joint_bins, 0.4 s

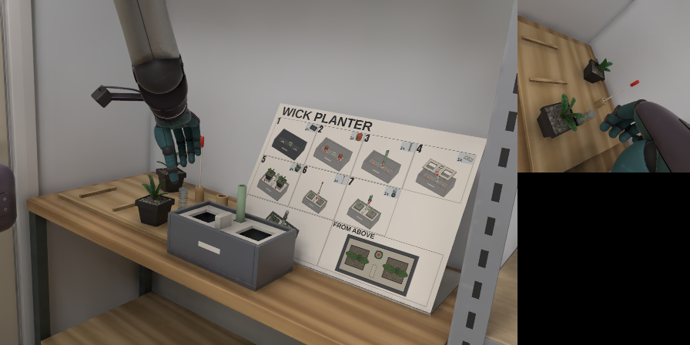R joints 58 37 42 120 -64 -6 5, 511 -96 148, 17 -12 -98, 88 46 10, 69, tips 15 5 124, 22 89 126, 4 88 126, -13 89 122, -27 91 109. Torso joints 774. Base. Camera -313 -588 410, 90 35 -26, 38 -92 7

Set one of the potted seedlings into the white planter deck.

29 114 56 120 228 136 132 182 128 128 128 128 128 128 128 128 128 128 128 128 128 128 128 128 128 128 128
